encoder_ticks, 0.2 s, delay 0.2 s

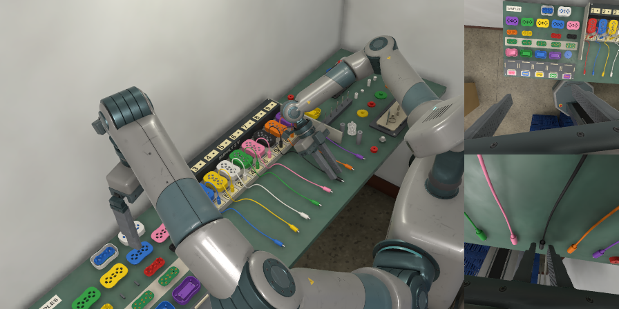R joints 94 56 -118 107 -58 90 -126, 378 -324 29, -68 12 -72, -18 -98 0, 24. L joints 154 42 -127 78 -49 110 -152, 524 378 522, 0 0 -100, 0 -100 0, 128. Torso joints 616. Base. Camera 68 801 1264, 38 -60 -70, -88 -48 -7
3121,2683,709,3270,1393,3073,617,24,3800,2520,603,2937,1489,3302,324,128,616,0,0,2048

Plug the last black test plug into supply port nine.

3109,2677,693,3267,1394,3058,608,24,3800,2521,603,2938,1489,3301,324,128,616,0,0,2048
